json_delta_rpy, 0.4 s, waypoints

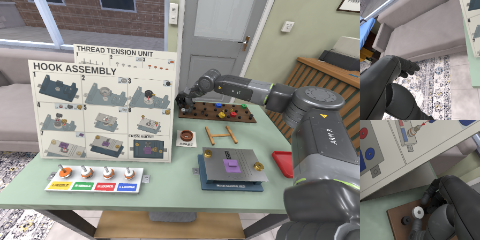R 618 -353 13, 0 0 -100, 97 23 0, 16, tips 17 25 107, 17 69 108, 6 44 74, -10 40 66, -21 39 60. L 419 369 312, 0 0 -100, -100 0 0, 96, tips 15 12 123, 21 -106 124, 4 -106 125, -13 -107 122, -28 -104 102. Base. Head -29 32. Camera 153 -43 415, 65 -41 -64, -48 -88 8

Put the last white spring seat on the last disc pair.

{"right": {"position": {"x": -0.2, "y": 0.0, "z": -9.8}, "rotation": {"roll": 0.0, "pitch": -0.1, "yaw": 0.0}, "thumb": {"thumb_x": 0.5, "thumb_y": 0.8, "thumb_z": 0.4}, "index": {"index_x": 0.2, "index_y": -0.9, "index_z": -0.1}, "middle": {"middle_x": 0.0, "middle_y": 0.1, "middle_z": -0.4}, "ring": {"ring_x": 0.0, "ring_y": -0.4, "ring_z": -0.7}, "little": {"little_x": 0.2, "little_y": -0.1, "little_z": 0.1}}, "left": {"position": {"x": -0.1, "y": 0.0, "z": 0.1}, "rotation": {"roll": -0.1, "pitch": 0.0, "yaw": 0.0}}, "head": {"pan": 0.1, "tilt": 0.0}}
